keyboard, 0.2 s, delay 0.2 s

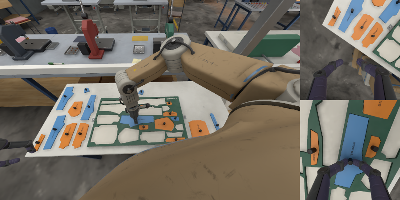R -85 577 248, 0 100 -1, 20 -1 -98, 8, tips 0 -11 145, 0 13 146. L -466 421 36, 0 100 0, 78 0 63, 33, tips 0 25 146, 0 -25 147. Base. Head -28 56. Camera 605, 0 83 56, 100 0 0

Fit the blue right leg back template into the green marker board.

R> r11 w1 z10 thumb 0 -5 0 index 0 5 0
